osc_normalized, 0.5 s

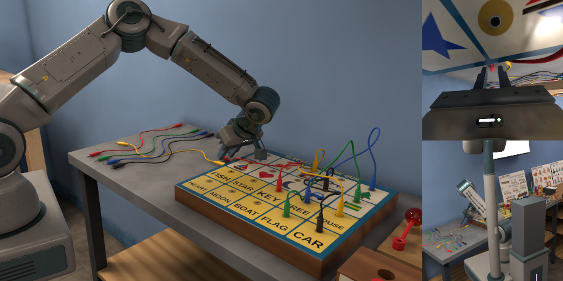R 616 25 842, -1 65 -76, -100 -1 0, 24. Base. Camera 96 -759 1222, 48 81 -34, 86 -52 0

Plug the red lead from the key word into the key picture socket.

[0.001, 0.006, -0.044, 0.004, -0.003, 0.000, 1.00, 0.000, 0.000, 0.000]
